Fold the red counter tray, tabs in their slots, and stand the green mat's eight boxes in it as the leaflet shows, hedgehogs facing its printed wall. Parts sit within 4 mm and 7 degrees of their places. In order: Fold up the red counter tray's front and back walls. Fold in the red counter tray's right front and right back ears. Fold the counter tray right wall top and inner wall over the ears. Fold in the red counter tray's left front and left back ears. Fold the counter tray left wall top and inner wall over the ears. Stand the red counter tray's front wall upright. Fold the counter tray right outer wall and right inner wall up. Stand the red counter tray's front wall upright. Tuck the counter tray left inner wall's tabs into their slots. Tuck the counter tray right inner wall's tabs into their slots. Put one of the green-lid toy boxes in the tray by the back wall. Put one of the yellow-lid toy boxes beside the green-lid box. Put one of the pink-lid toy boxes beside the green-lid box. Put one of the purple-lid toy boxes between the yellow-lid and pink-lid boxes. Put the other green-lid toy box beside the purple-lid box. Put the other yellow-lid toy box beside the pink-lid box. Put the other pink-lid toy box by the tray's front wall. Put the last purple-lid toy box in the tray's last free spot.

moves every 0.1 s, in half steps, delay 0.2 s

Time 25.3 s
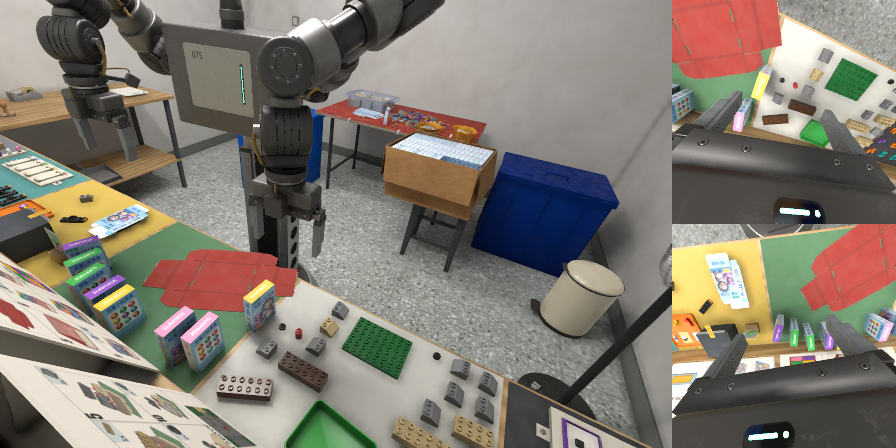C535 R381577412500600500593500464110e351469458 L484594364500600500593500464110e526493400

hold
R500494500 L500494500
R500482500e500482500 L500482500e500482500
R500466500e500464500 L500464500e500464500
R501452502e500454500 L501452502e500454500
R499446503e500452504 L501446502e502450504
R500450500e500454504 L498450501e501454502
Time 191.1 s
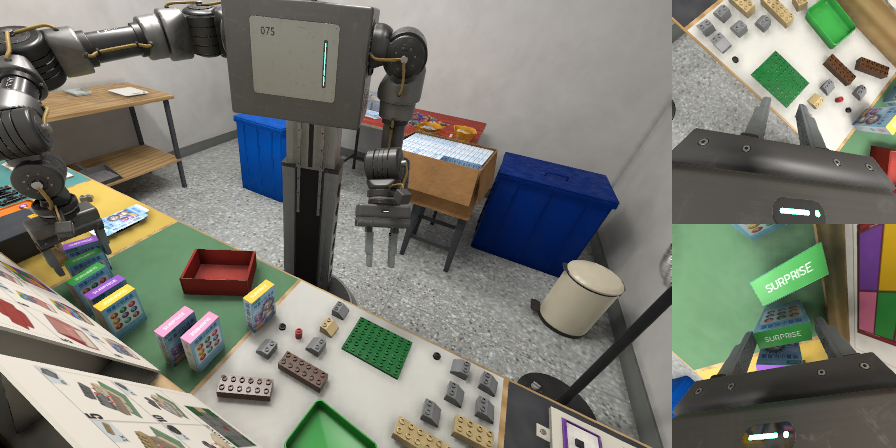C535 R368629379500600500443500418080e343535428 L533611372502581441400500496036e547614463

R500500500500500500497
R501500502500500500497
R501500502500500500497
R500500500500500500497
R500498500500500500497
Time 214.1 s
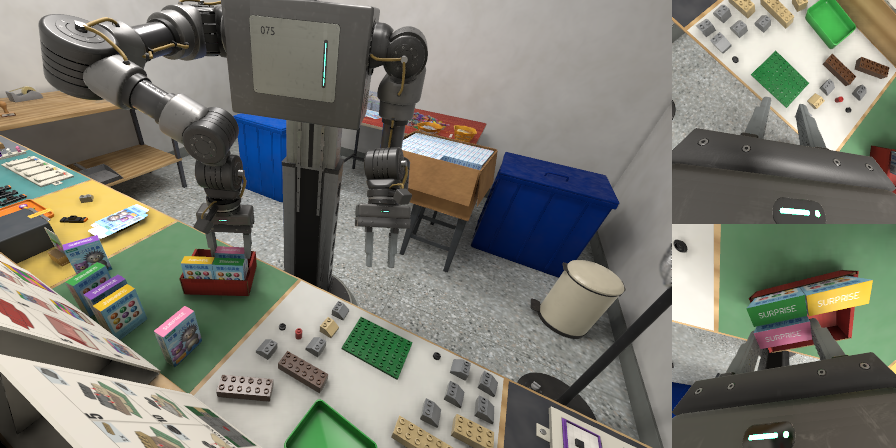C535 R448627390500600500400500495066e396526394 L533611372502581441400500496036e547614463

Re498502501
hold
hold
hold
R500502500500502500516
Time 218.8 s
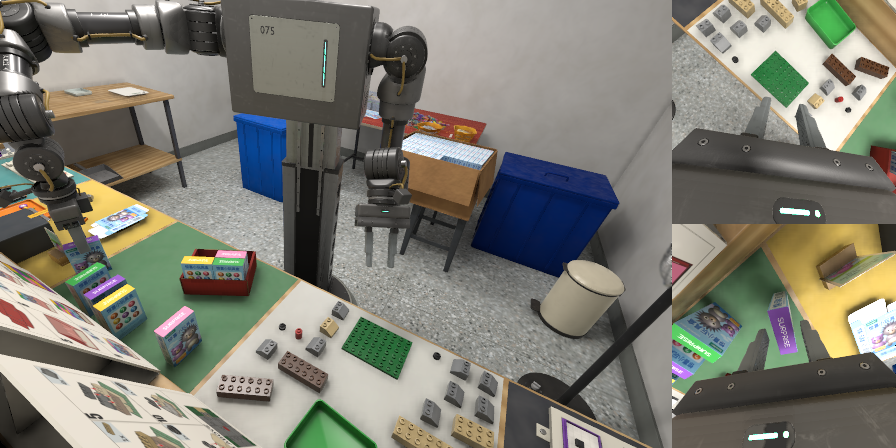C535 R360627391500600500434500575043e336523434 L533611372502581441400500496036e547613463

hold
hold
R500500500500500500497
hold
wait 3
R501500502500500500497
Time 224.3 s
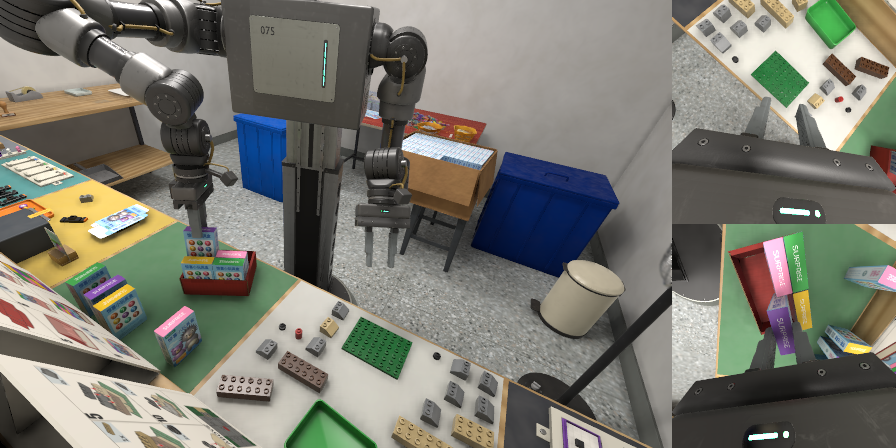C535 R431614392501599486504486401024e379511399 L533611372502581441400500496036e547614463

R497550499
R499538498
R502522499
R501510502e506504499
R500502500
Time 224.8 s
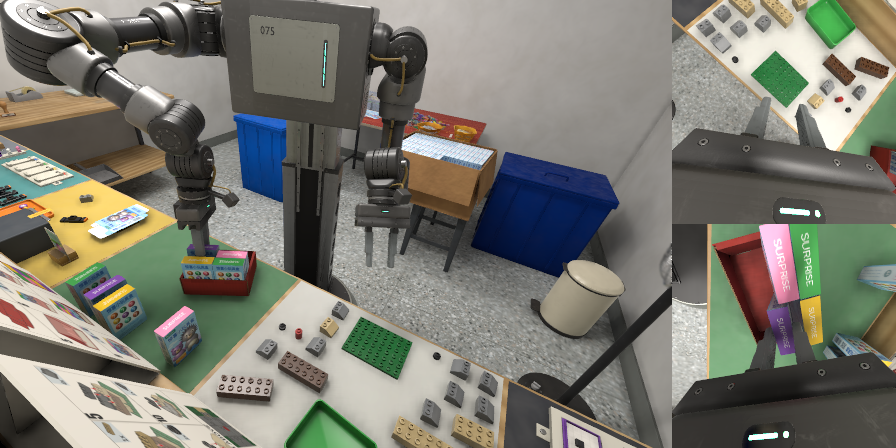C535 R430626391501599485504485401024e379522399 L533611372502581441400500496036e547614463

hold
hold
R500502500500500500506
hold
hold
hold
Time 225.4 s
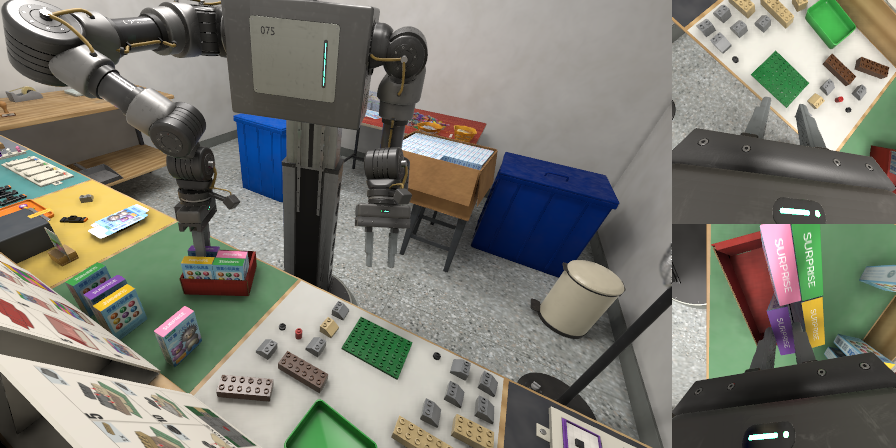C535 R430627392501599485504485401029e380523399 L533611372502581441400500496036e547614463

R500496500492500501500
R500488500478500500500
R503484497473500498500
R503488488478500499500
R503482486494500501500
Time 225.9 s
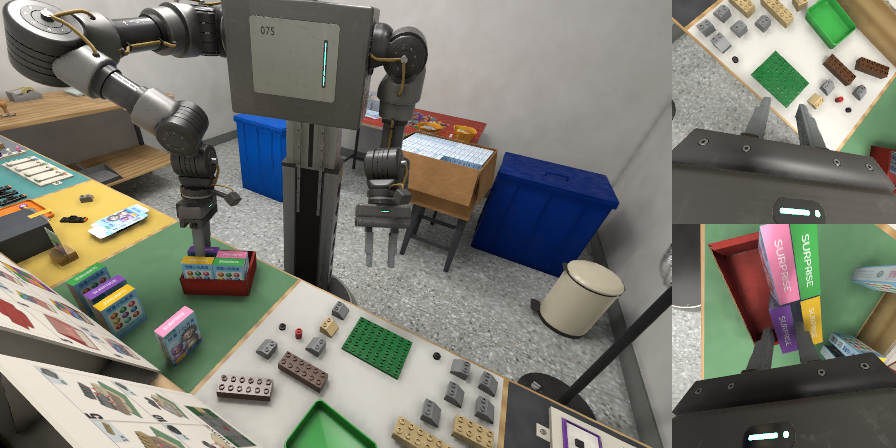C535 R431625391501597476504476403030e380523398 L533611372502581441400500496036e547614463

R500466489513500501500
R500462496520500500500
R500476500513500501500
hold
hold
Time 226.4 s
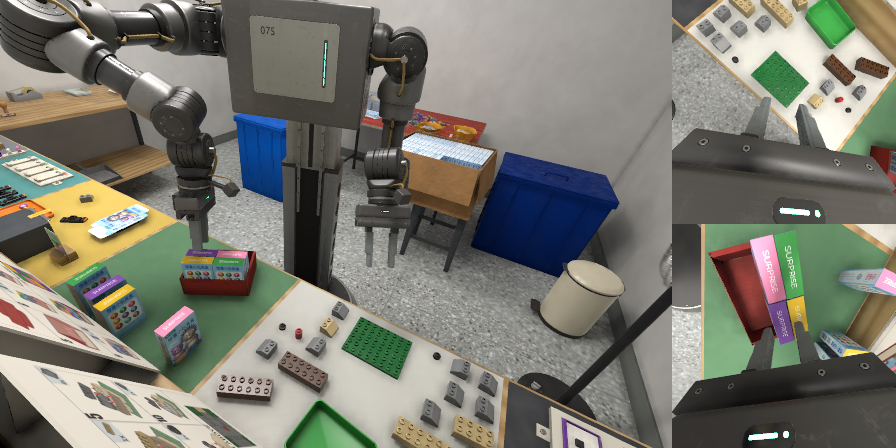C535 R431619389501598478504478402030e380517398 L533611372502581441400500496036e547614463

hold
hold
R467500488507536495513
R433500476514574492500
R418502470518588490500e441492529
R416502471518590490500e447496529
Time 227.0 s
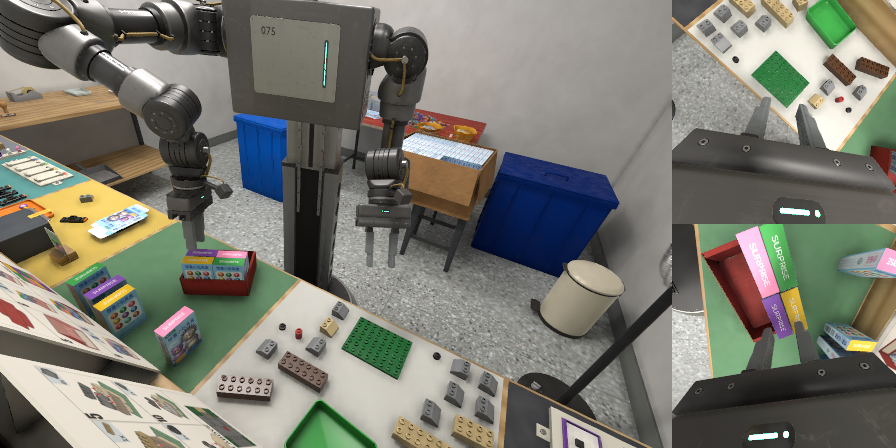C535 R426618387499598483487483402030e378516399 L533611372502581441400499496036e547614463

R419500469517588493500
R421498468515588494500
R421498468508590494500
R419500467503590497500
R419502467502590499500
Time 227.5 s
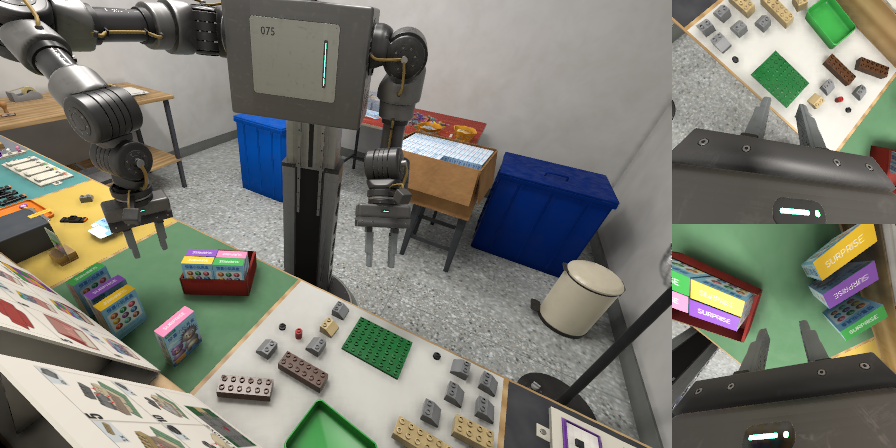C535 R405618379499600499418499443043e363516407 L533611372502581441400499496036e547614463

R420500465500588500500
R428498468501580502500
R441500473501566502500
R457500481498548501500
R474500489498530501500e494498502
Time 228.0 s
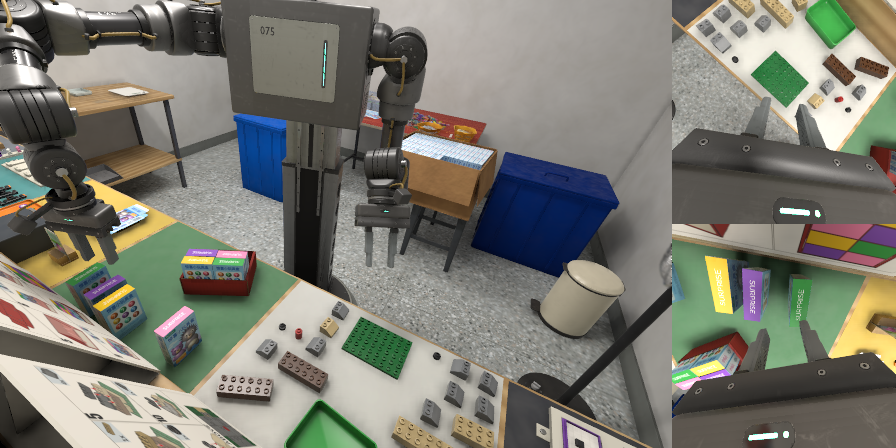C535 R385618370500600501402500518043e354520414 L533611372502581441400500496036e547614463

R487498495498516501500
R494498496
R499500498500502500500
R500500500
hold
